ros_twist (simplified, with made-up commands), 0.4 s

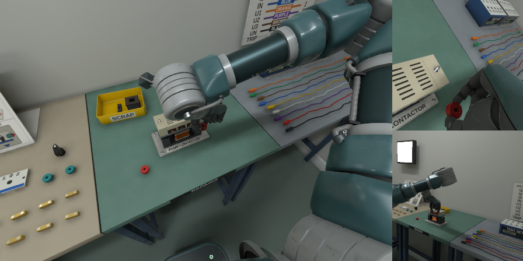R 417 -144 111, 0 0 -100, 61 -79 0, 10, tips 15 29 124, 15 63 125, 7 44 63, -10 41 57, -22 41 51. Base. Camera 125 -27 483, 59 -20 -78, -32 -95 0

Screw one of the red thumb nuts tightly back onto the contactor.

twist: {linear: {x: 0.053, y: 0.000, z: 0.060}, angular: {x: 0.01, y: 0.02, z: 1.27}}
gripper: {position: 0.000}
thumb: {thumb_x: 0.000, thumb_y: 0.000, thumb_z: 0.000}
index: {index_x: 0.000, index_y: 0.000, index_z: 0.000}
middle: {middle_x: 0.000, middle_y: 0.002, middle_z: -0.002}
ring: {ring_x: 0.001, ring_y: 0.004, ring_z: -0.002}
little: {little_x: 0.000, little_y: 0.000, little_z: 0.000}
cmd_vel: {linear: {x: 0.000, y: 0.000}, angular: {z: 0.000}}
